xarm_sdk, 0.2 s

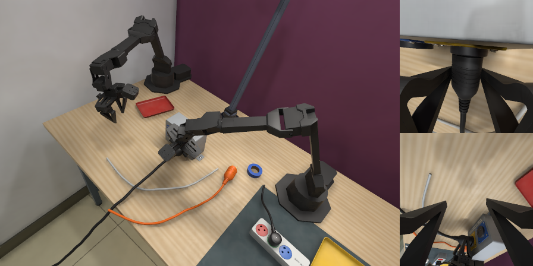R 465 -196 153, -12 15 -98, -82 -57 2, 60. L 336 29 69, -9 -32 -94, -14 94 -31, 39. Camera 729 463 778, -53 -46 -72, -74 67 12
right.set_servo_cartesian([465.2, -195.6, 153.3, 179.1, 10.9, -55.8])
right.set_gripper_position(777)
left.set_servo_cartesian([336.3, 29.4, 68.9, -162.0, -7.3, -174.0])
left.set_gripper_position(504)

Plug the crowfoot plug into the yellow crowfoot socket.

right.set_servo_cartesian([465.3, -195.6, 153.3, 179.1, 10.9, -55.8])
right.set_gripper_position(772)
left.set_servo_cartesian([331.1, 25.8, 70.5, -161.7, -7.8, -174.0])
left.set_gripper_position(800)
